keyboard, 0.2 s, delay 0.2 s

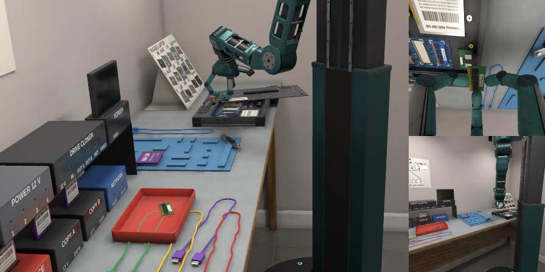R 27 496 1926, -24 97 5, -58 -10 -81, 25, tips 0 -25 137, 21 12 137, -11 6 131. Base. Camera 602, -2 31 95, 100 6 0

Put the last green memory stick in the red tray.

> a23 r5 s47 i1 q5 l1 x15
